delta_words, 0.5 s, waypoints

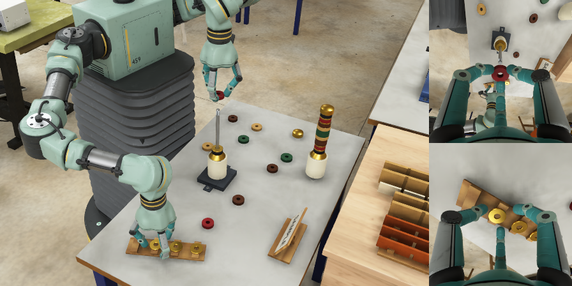R -136 867 711, 0 100 0, 100 0 -8, 52, tips 0 -34 146, 29 17 147, -29 17 147. L 14 585 981, 0 100 0, 99 0 17, 26, tips 0 21 146, 18 -11 146, -19 -10 145. Base. Camera 888, 0 61 79, 100 -1 0

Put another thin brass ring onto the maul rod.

R right 0 open 1t500500501i500500500m500500500 L left 1 down 18 away 1 tipaway 0 close 15t500488495i485509492m515508493 B500500500
